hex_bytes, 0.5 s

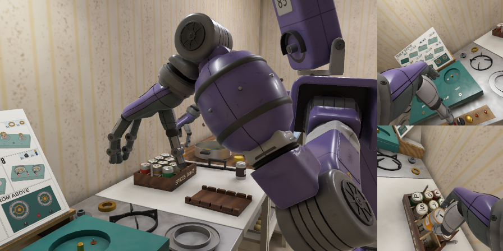R -39 298 1218, 0 100 0, -98 0 -21, 25, tips 15 19 124, 16 73 126, 6 45 63, -10 42 56. L -69 146 499, 0 100 0, 93 0 -36, 96, tips 15 12 123, 21 -106 124, 4 -106 125, -13 -107 122. Base. Camera 1292, 0 17 98, 100 1 0

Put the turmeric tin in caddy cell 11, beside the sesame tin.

80280F9D481C805800E5480D80A8018008008008008008007F380C7F4800800800800800800000800800800800800800800800800800800800800800800
